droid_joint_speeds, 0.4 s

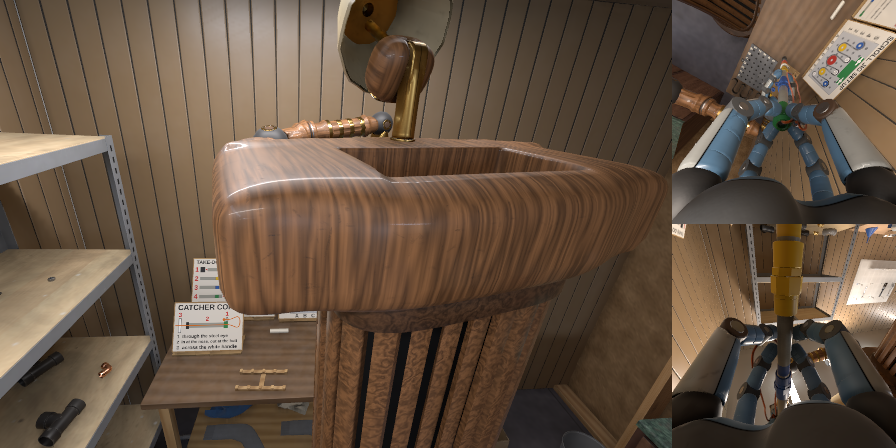R joints 72 29 -64 81 117 -101 -132, 592 -256 483, -3 100 1, -73 -3 69, 26, tips 0 -23 177, 24 3 178, 3 23 178, -21 -3 177. L joints -6 102 -85 78 101 -98 -29, 592 -251 746, -1 0 -100, 41 91 0, 22, tips 0 17 179, 20 2 178, -2 -24 179, -21 -2 177. Torso joints 744. Base. Camera -453 298 1127, 86 -33 -39, -33 -94 5

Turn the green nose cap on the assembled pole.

[0.01, 0.01, 0.01, 0.07, 0.02, 0.01, 0.07, 0.94, 0.000, 0.000, 0.000, 0.000, 0.000, 0.000, 0.000, 0.000, 0.000, 0.000, 0.000, 0.000, -0.01, 0.05, 0.01, -0.03, 0.04, -0.03, -0.02, 0.97, 0.000, 0.000, 0.000, 0.000, 0.000, 0.000, 0.000, 0.000, 0.000, 0.000, 0.000, 0.000, -0.002, 0.000, 0.000, 0.000]
